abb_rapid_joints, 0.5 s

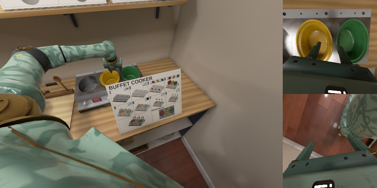R joints 28 29 -128 53 -118 20 -128, 83 -324 558, -25 0 -97, -1 100 0, 110. L joints 76 67 -85 88 86 -80 84, 523 489 1016, 31 22 -92, 56 -83 -1, 58. Torso joints 428. Base. Head 30 50. Camera 105 39 1461, 56 32 -77, 50 -87 0
T_ROB_R: MoveAbsJ [28.5,29.0,-127.7,52.5,-117.8,20.3,-128.2], vmax, fine, tool0;
T_ROB_R: g_MoveTo 110.0;
T_ROB_L: MoveAbsJ [76.2,67.0,-85.1,87.8,86.0,-79.6,83.9], vmax, fine, tool0;
T_ROB_L: g_MoveTo 57.7;
Set_torso [428.3];
Set_base [0.0,0.0,0.0];
Set_head [30.1,50.0];

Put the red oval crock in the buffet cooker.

T_ROB_R: MoveAbsJ [28.5,29.0,-127.8,52.6,-117.9,20.4,-128.1], vmax, fine, tool0;
T_ROB_L: MoveAbsJ [75.7,69.3,-84.7,89.2,86.8,-78.7,81.1], vmax, fine, tool0;
Set_base [0.1,-0.1,0.0];
